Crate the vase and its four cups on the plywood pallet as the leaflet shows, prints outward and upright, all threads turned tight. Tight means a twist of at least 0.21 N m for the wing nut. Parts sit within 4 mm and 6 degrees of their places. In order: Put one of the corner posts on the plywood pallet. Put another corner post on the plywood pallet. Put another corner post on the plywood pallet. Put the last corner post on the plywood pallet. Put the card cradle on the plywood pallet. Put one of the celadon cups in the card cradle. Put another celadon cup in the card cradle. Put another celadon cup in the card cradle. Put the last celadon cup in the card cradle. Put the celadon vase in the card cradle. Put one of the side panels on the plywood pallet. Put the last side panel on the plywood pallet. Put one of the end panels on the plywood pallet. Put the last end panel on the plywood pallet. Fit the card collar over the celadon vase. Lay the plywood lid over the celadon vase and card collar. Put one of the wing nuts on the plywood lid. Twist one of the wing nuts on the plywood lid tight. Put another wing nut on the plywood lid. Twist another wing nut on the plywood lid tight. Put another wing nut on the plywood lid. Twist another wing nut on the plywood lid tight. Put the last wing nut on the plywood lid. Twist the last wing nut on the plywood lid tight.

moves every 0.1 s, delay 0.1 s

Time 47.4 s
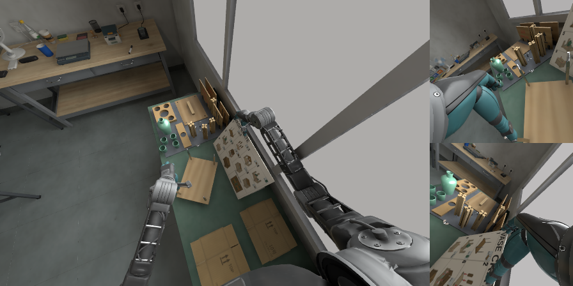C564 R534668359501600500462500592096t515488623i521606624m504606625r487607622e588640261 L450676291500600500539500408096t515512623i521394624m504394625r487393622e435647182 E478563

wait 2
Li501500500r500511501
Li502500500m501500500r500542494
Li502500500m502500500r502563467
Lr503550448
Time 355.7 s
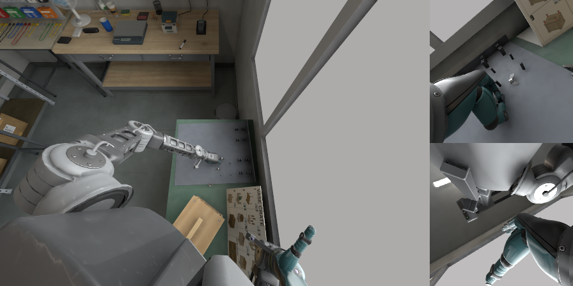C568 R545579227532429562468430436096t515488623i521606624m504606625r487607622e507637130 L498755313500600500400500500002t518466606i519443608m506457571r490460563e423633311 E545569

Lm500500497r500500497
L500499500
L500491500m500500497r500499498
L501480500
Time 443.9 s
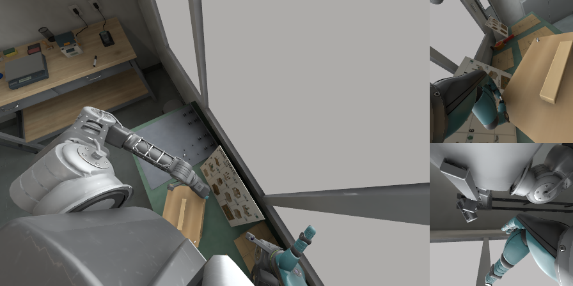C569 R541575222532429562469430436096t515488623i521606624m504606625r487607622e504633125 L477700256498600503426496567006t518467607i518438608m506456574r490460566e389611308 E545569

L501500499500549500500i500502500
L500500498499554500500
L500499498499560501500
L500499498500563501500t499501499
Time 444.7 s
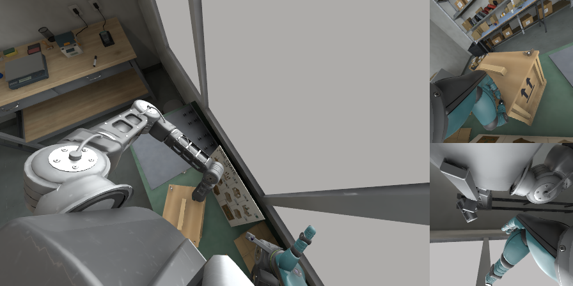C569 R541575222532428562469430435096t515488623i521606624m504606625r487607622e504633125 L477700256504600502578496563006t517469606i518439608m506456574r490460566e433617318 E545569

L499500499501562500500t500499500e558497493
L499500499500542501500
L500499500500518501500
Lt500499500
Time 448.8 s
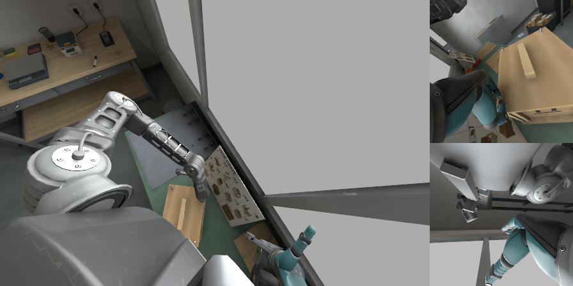C569 R541575222532429562469430436096t515488623i521606624m504606625r487607622e504633125 L477701256501600504493496600006t518468606i518438608m506456574r490460566e414609322 E545569

L499499498500564500500
L499500498500564500500
L499500498500564501500
L499500499501564501500
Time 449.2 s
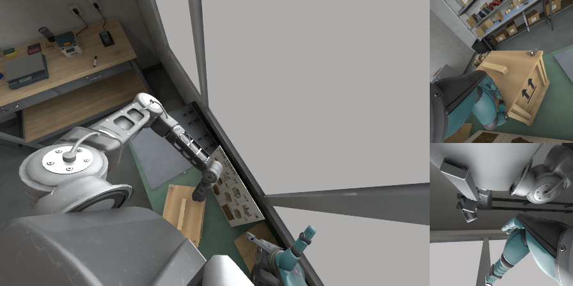C569 R541575222532428562469430435096t515488623i521606624m504606625r487607622e504633125 L477701256504600502574496568006t518468607i518439608m506456574r490460566e437612322 E545569

L499500499501563500500
L499499499501533500500t499500499i500501499
L500498499500485501500
L500497500500451501500i500500499
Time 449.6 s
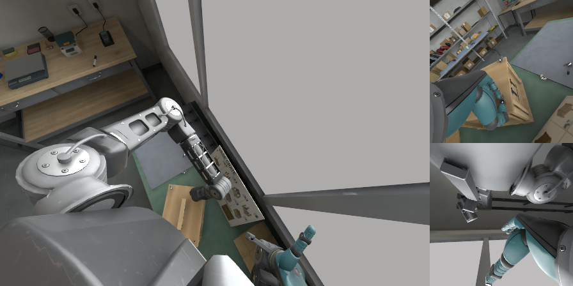C569 R541575222532429562469430436096t515488623i521606624m504606625r487607622e504633125 L477701256505600501597495525006t517468606i518439608m506456574r490460566e450613319 E545569

L501495500500439501500i500499500e446495512
L501494500499437500500t501500500e442491510
L501493500499437500500
L500494501499437500500
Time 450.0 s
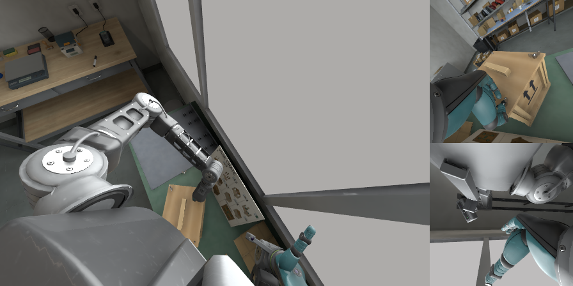C569 R541575222532429562469430436096t515488623i521606624m504606625r487607622e504633125 L477698256501600504535496594006t517468606i518438607m506456574r490460566e424610323 E545569

L501495500499437500500
L501496501499441500500
L500498500499448499500
L500499500500452499500
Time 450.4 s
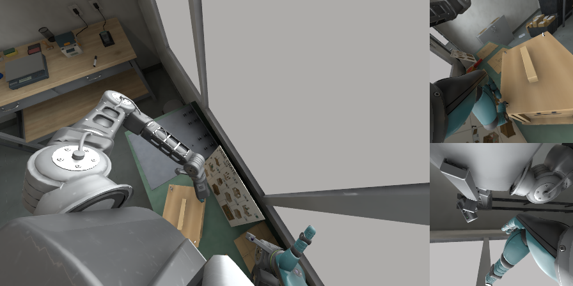C569 R541575222532429562469430436096t515488623i521606624m504606625r487607622e504633125 L477697257498600503454496589006t518468606i518438607m506456574r490460566e403606320 E545569

L500499499500454499500
L500499499500455499500
L500500499500455499500
L500500499500454500500
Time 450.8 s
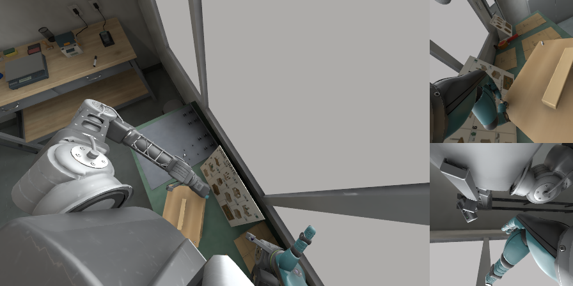C569 R541575222532429562469430436096t515488623i521606624m504606625r487607622e504633125 L477697257496600501410496544006t518468606i518438607m506456574r490460566e388609309 E545569

L500499499500453499500
L500500500500450499500
L500501500500444500500e480525438
L500504500501450500500
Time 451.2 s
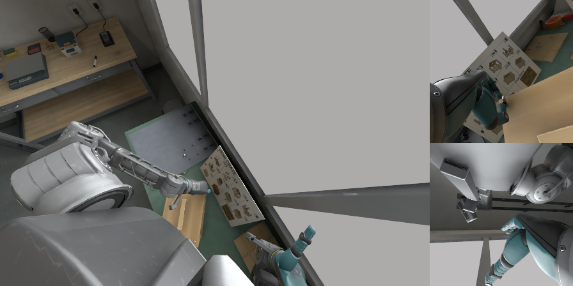C569 R541575222532429562469430436096t515488623i521606624m504606625r487607622e504632125 L477697256496600497403496474006t518468606i518438607m506456575r490460566e377617289 E545569

L500508500502471500500
L500510501502502500500
L502507500501533499500
L502502500500550499500
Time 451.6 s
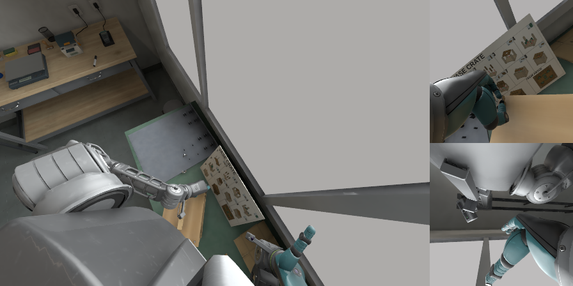C569 R541575222532429562469430436096t515488623i521606624m504606625r487607622e504632125 L477700256497600498408496461006t518468606i518438607m506456574r490460566e376621281 E545569

L501500501500552500500
L500500499500548500500
L500500499500545499500
L500499499499543500500t499499501
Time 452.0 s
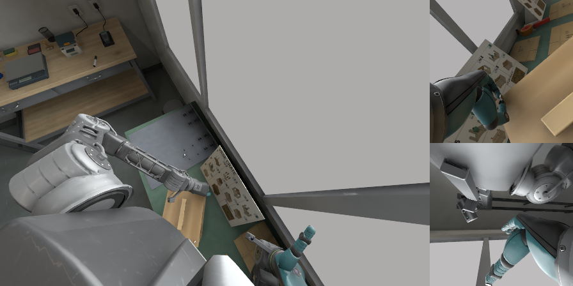C569 R541575222532429562469430436096t515488623i521606624m504606625r487607622e504633125 L477701256497600502407497538006t518468606i518438608m506456575r490460566e387611306 E545569

L500499499499542500500i500501500
L501500499500543500500
L501500499500545500500t499500500
L500500499500548501500i500502500
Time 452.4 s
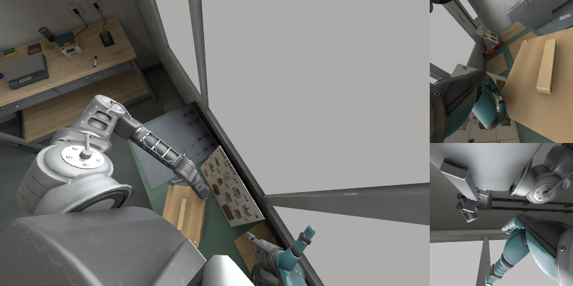C569 R541575222532429562469430436096t515488623i521606624m504606625r487607622e504633125 L477701256499600504445496584006t518468607i518438608m506456574r490460566e403607320 E545569

L500500499500554501500t498500500
L500500498499560500500
L500500497499563500500
L499500497500564501500e565506500
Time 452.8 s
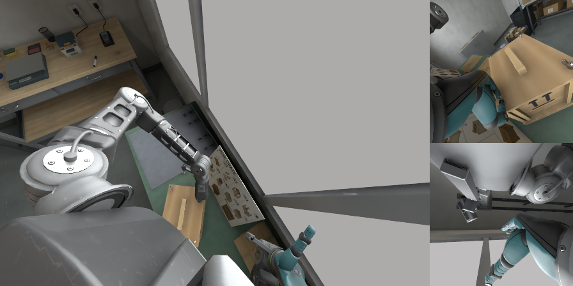C569 R541575222532429562469430435096t515488623i521606624m504606625r487607622e504633125 L477701256502600503522496597006t517468607i518438608m506456574r490460566e424607325 E545569

L499500498500564501500
L499499499500564501500t499499499
L498500498501564501500t500499499i500501499e562501486
L498500499501561500500
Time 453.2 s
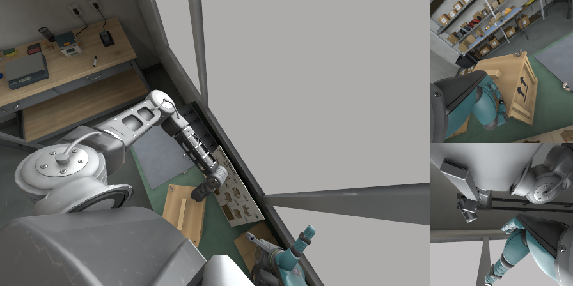C569 R541575222532428562469430435096t515488623i521606624m504606625r487607622e504633125 L477701256504600501584496554006t517468607i518439608m506456574r490460566e443609323 E545569

L499500499501542500500
hold
L500499499500504501500
L500499499
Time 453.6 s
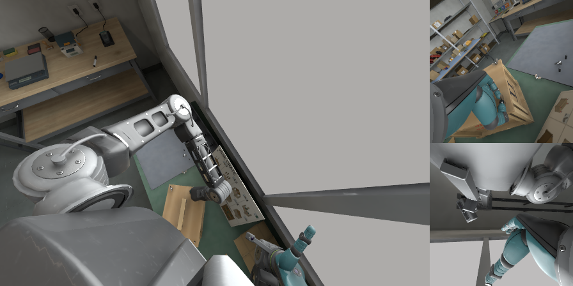C569 R541575222532428562469430436096t515488623i521606624m504606625r487607622e504633125 L477701256504600500600496509006t518468606i518439608m506456574r490460566e459608319 E545569

hold
L500500499500498500500i500500499
L500499499500478500500
L500498499500454500500i500499500
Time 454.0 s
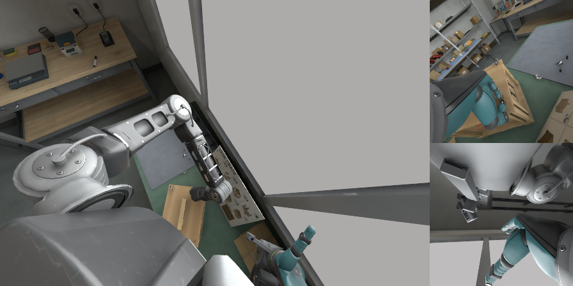C569 R541575222532429562469430436096t515488623i521606624m504606625r487607622e504633125 L477701255504600500598496520005t518468606i518439607m506456574r490460566e456609320 E545569

L500496501500441501500i500500501e447498517
L501495501500438500500i500500501e443494515
L502494501500437500500e439492512
L500493501499437500500
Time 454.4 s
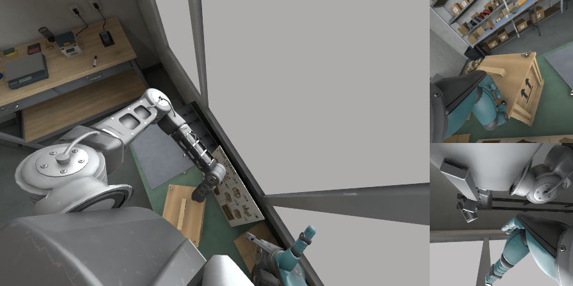C569 R541575222532429562469430436096t515488623i521606624m504606625r487607622e504633125 L477699256502600503549496587005t517467606i518438608m506456574r490460566e434607326 E545569

L501494502499437500500t501501501
L501496502500438500500
L500498501500443499500
L499499500499450499500
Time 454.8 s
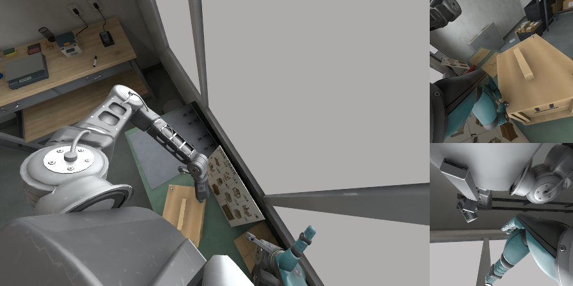C569 R541575222532429562469430436096t515488623i521606624m504606625r487607622e504633125 L477697256498600504465496594006t518468607i518438608m506456574r490460566e409604324 E545569

L500499500499455499500
L500500500500456499500
L500500500500456499500
L499500500500456500500
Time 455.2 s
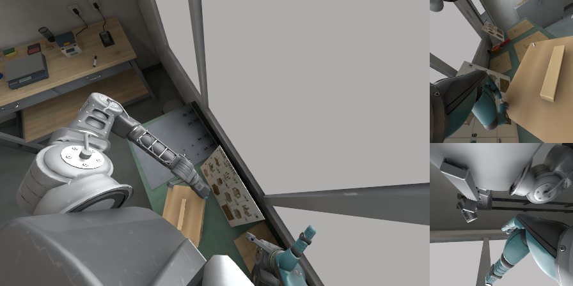C569 R541575222532429562469430436096t515488623i521606624m504606625r487607622e504633125 L477697256497600501416496555006t518468607i518438608m506456574r490460566e393607315 E545569

L500500501500455500500
L500500500501454499500
L499501500501450499500
L500501500501444500500e483528445
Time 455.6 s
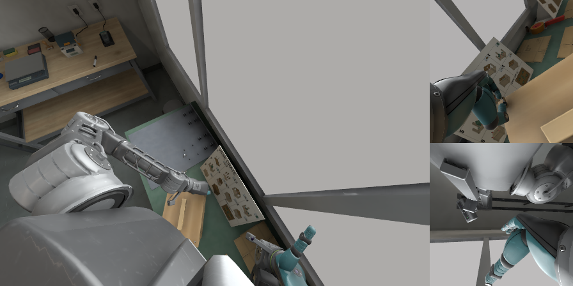C569 R541575222532429562469430436096t515488623i521606624m504606625r487607622e504633125 L477697256496600499400496492006t518468607i518438608m506456574r490460566e381614298 E545569

L500504501501452500500
L501509501501473500500
L500511501501505500500
L501507500501536499500
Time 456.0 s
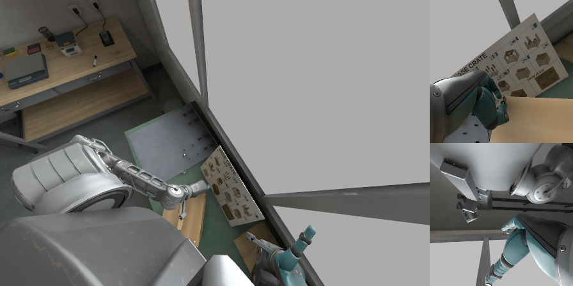C569 R541575222532429562469430436096t515488623i521606624m504606625r487607622e504633125 L477700256497600497410496456006t518468607i518438608m506456574r490460566e379620286 E545569

L501502501501552499500
L500500501501552499500
L501499499500548500500
L500499499500544500500t499499499e532482544
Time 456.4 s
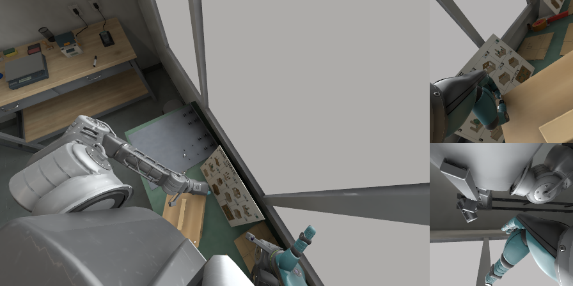C569 R541575222532429562469430436096t515488623i521606624m504606625r487607622e504633125 L477701256497600501403496524006t518468607i518438608m506456575r490460566e386612305 E545569

L501499499499542500500
L500500499499541500500
L501500499499542500500t499499499
L500499499500544500500i500501499
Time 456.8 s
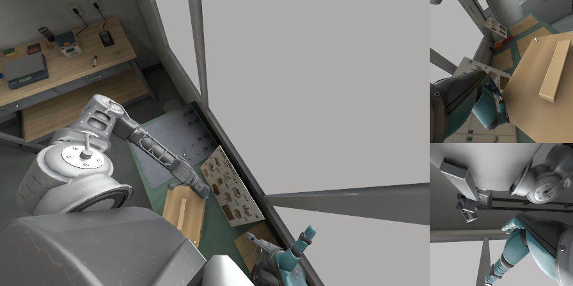C569 R541575222532429562469430436096t515488623i521606624m504606625r487607622e504633125 L477701256498600503433497574006t518468606i518438608m506456575r490460566e402606320 E545569

L500499499500546500500t499499500
L500500499500550500500
L500500498500555500500t498499500e557497510
L500499498500559501500
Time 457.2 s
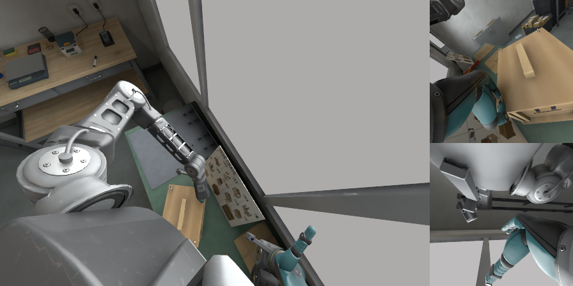C569 R541575222532429562469430436096t515488623i521606624m504606625r487607622e504632125 L477701256501600504495496600006t518467606i518438608m506456575r490460566e423602328 E545569

L499499498500562501500
L499500498500563501500
L499500498500564500500e565502487
L499500498500564500500
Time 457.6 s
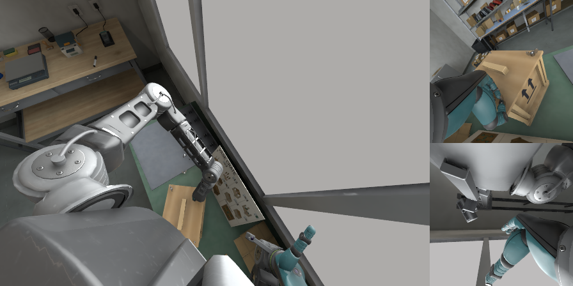C569 R541575222532428562469430435096t515488623i521606624m504606625r487607622e504633125 L477701256503600503565496576006t517468607i518438608m506456574r490460566e441604327 E545569

L499499499500564501500t500500499i500501500
L499499499501533501500
L500498499500485501500e490499505
L499497500500450501500t499499500
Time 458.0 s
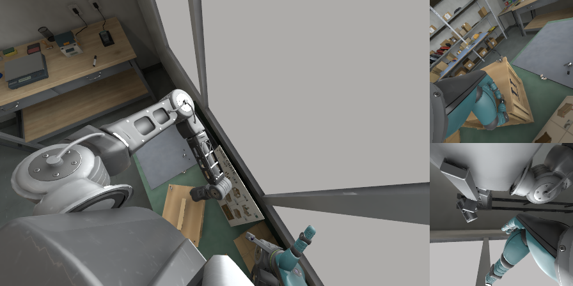C569 R541575222532429562469430436096t515488623i521606624m504606625r487607622e504633125 L477701256504600501594496533006t517468606i518439608m506456574r490460566e459603322 E545569

L500495501500439501500i500499500
L501494500500438500500e437495516
L501493500499437500500t501500500e436492512
L501494501499438500500
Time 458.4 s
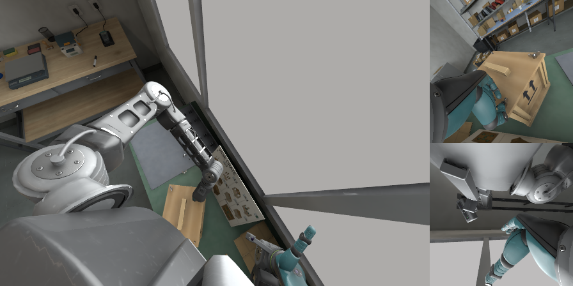C569 R541575222532429562469430436096t515488623i521606624m504606625r487607622e504632125 L477698256501600504535496594005t517467606i518438608m506456575r490460566e435602328 E545569

L500495501499441500500
L500497500499445499500
L500498500499450499500
L500499500499453500500
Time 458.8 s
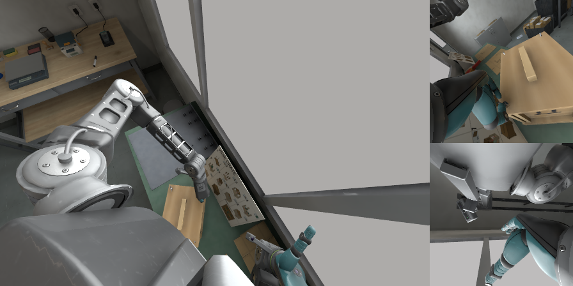C569 R541575222532429562469430436096t515488623i521606624m504606625r487607622e504633125 L477697256499600503465496594005t518467606i518438608m506456575r490460566e417601328 E545569

L500499500500456500500
L500500500500457499500
L499500500500458499500
L499500500500457499500
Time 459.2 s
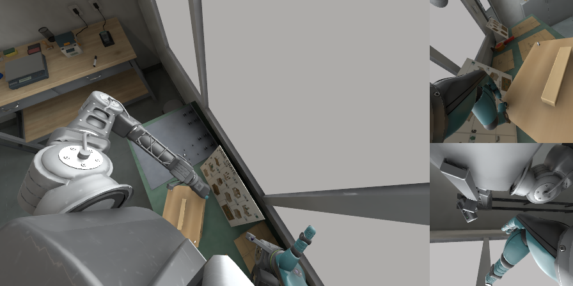C569 R541575222532429562469430436096t515488623i521606624m504606625r487607622e504633125 L477697256497600501413497550005t518467606i518438608m506456575r490460566e393606315 E545569

L500500501501455500500
L500500500501453500500
L500501500501447500500e482525457
L500501500501444500500
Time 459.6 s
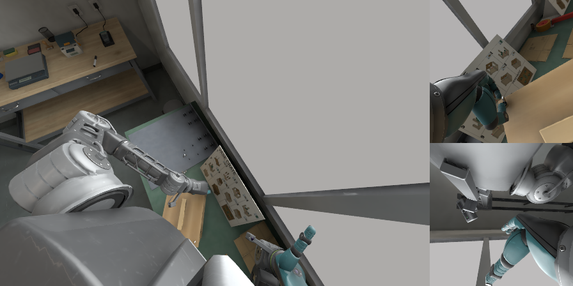C569 R541575222532429562469430436096t515488623i521606624m504606625r487607622e504632125 L477697256496600498401496485005t518467606i518438608m506456575r490460566e383614300 E545569

L501506500501460499500
L500511500501485499500
L500510501501518500500
L501504500501545500500
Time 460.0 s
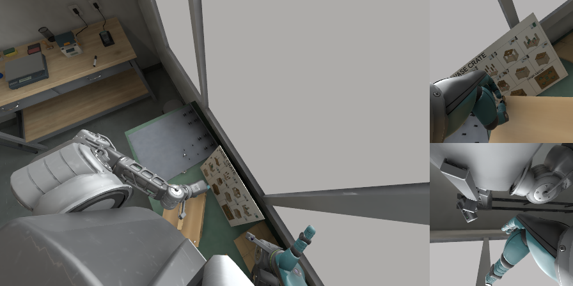C569 R541575222532429562469430436096t515488623i521606624m504606625r487607622e504633125 L477701256497600498408496461005t518467606i518438608m506456575r490460566e382619292 E545569

L501500501501554499500
L501499500500551499500
L501499499500546500500i500501500e528480542
L501499499500543500500t499500500
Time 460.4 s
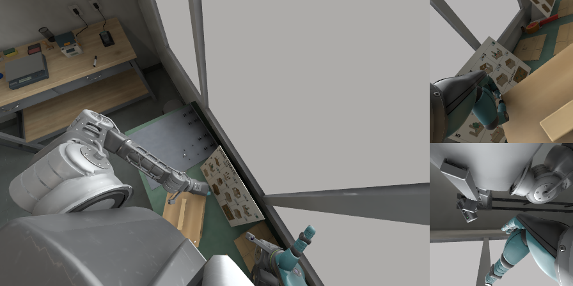C569 R541575222532429562469430436096t515488623i521606624m504606625r487607622e504633125 L477701256497600501403497524006t518468606i518437608m506456575r490460566e387612306 E545569

L501499499499540500500
L501499498499539500500t498500500
L501499498499540500500i500502500
L500500499500541500500
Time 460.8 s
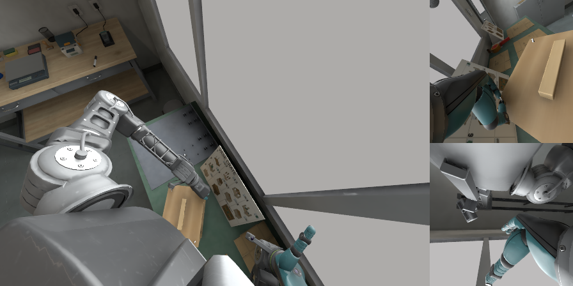C569 R541575222532429562469430436096t515488623i521606624m504606625r487607622e504633125 L477701256498600503431497572006t518468607i518438608m506456574r490460566e401605320 E545569

L500500500500541500500
L500500499500545500500
L500500499500549501500i500501499e560491509
L500500499500554501500e551503499
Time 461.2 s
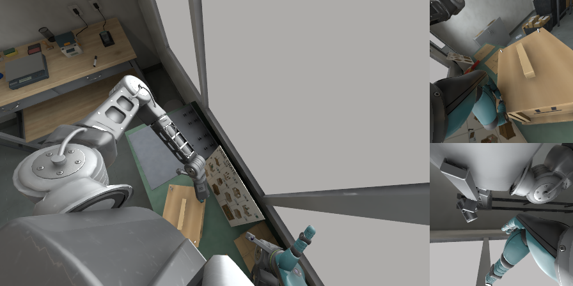C569 R541575222532429562469430436096t515488623i521606624m504606625r487607622e504633125 L477701256501600504493496600006t517468606i518439608m506456574r490460566e430598330 E545569

L499499498500559501500
L499499498500563500500
L499499498500564500500e565501484
L498500498500564501500
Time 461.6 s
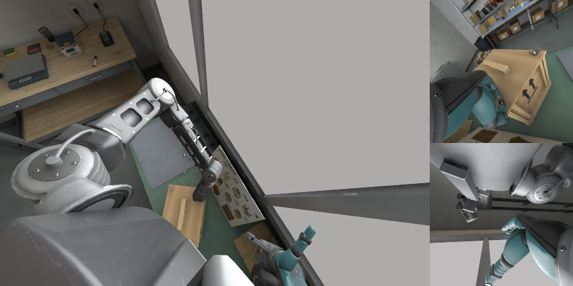C569 R541575222532428562469430435096t515488623i521606624m504606625r487607622e504633125 L477701256504600502570496571006t517468607i518439608m506456574r490460566e452599327 E545569

L498500499501564501500t500499500e552507475
L499500499501553501500
L499499499500530501500
Li500499500
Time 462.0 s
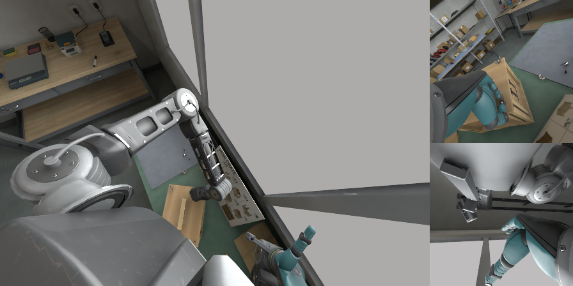C569 R541575222532428562469430436096t515488623i521606624m504606625r487607622e504633125 L477701256504600500599496510005t518468607i518439608m506456574r490460566e468601319 E545569

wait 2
Lt499499499i500501500
hold
L499500498
hold
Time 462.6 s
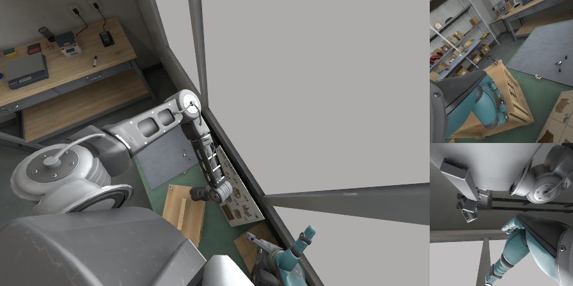C569 R541575222532429562469430436096t515488623i521606624m504606625r487607622e504633125 L477701256503600500600497508006t518468607i518438608m506456574r490460566e468601319 E545569

hold
L500499499500476500500
L500498499500451500500t498498499
L500496501500438500500
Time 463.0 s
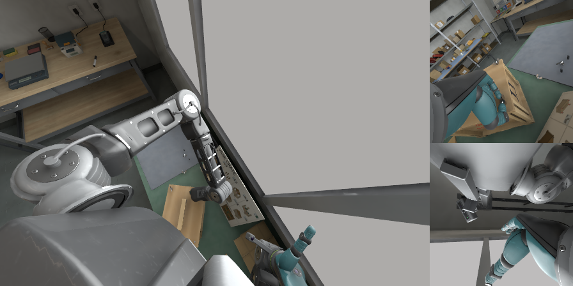C569 R541575222532429562469430436096t515488623i521606624m504606625r487607622e504633125 L477701255504600500598497519006t518468606i518439608m506456574r490460566e465601320 E545569

L501494500500437500500t500499500
L502493501500437500500t501501501e436494516
L501494502500438500500e437492511
L501495502499440500500e439493505
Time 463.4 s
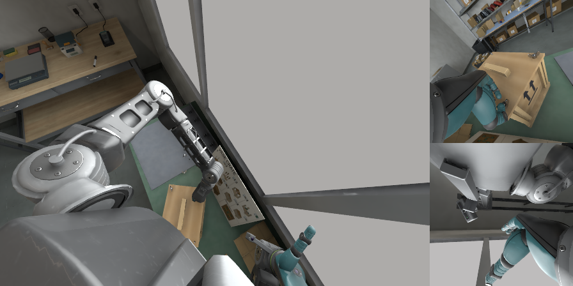C569 R541575222532429562469430436096t515488623i521606624m504606625r487607622e504632125 L477698255501600504537496593005t517467606i518439608m506456574r490460566e434600329 E545569

L501496501499443499500e440497499
L500497501500448499500
L500499500500452499500
L500499500499454499500
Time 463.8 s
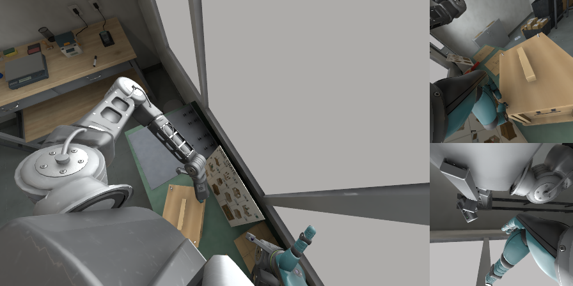C569 R541575222532429562469430436096t515488623i521606624m504606625r487607622e504633125 L477697256499600504469496595005t517467607i518439608m506456574r490460566e416600328 E545569

L500500500499456499500
L499500501500458500500
L500500501501458500500
L500500502501456500500
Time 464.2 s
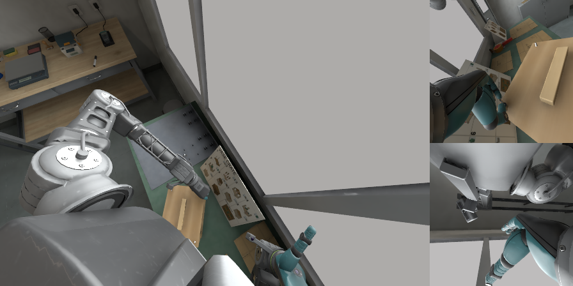C569 R541575222532429562469430436096t515488623i521606624m504606625r487607622e504633125 L477697256496600501415496552005t517467607i518439608m506456574r490460566e393606315 E545569

L500500501501454499500
L500501501501451499500
L500501500501446499500e484527455
L500503501501447500500
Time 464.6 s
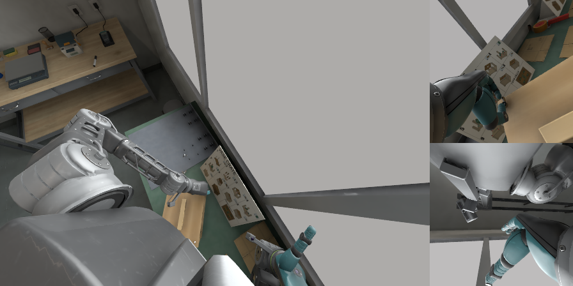C569 R541575222532429562469430436096t515488623i521606624m504606625r487607622e504633125 L477697256496600499401496489005t517467607i518439608m506456574r490460566e383615299 E545569

L501507501501466499500
L501511500501494499500
L501508501501528500500
L501503500501549500500
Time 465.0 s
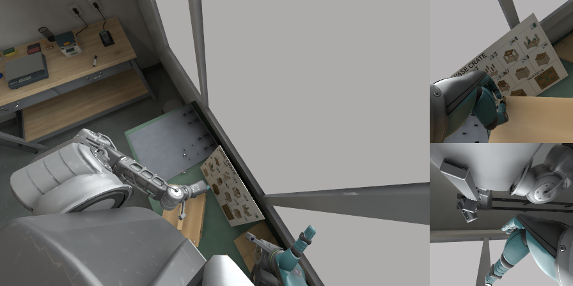C569 R541575222532429562469430436096t515488623i521606624m504606625r487607622e504633125 L477700256498600498411497454005t517467607i518439608m506456574r490460566e382620291 E545569

L501500502501553499500
L500500500500550499500e523477543
L500500499499546500500
L501499499499542500500
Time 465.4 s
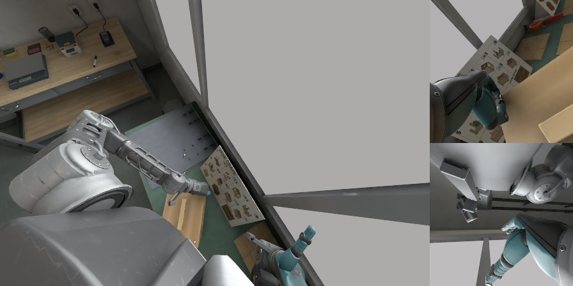C569 R541575222532429562469430436096t515488623i521606624m504606625r487607622e504633125 L477701256497600501402497521005t517468607i518438608m506456574r490460566e388611308 E545569

L501499498500539500500
L501500498500538500500
L500500498499539500500t500500499
L500500498499539500500e560479528
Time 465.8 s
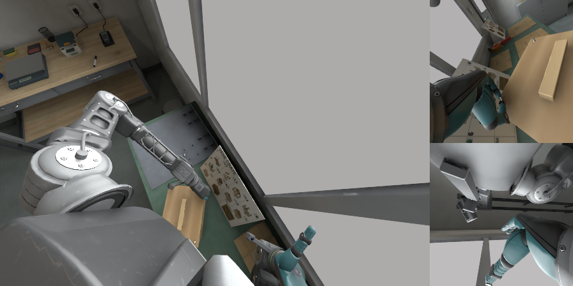C569 R541575222532429562469430436096t515488623i521606624m504606625r487607622e504633125 L477701256498600503434497575006t518468607i518438608m506456574r490460566e408603324 E545569

L500500499500540500500
L500500499501544501500i500500499
L499500499501548501500e557492506
L499500499500553501500t499499500e547503497
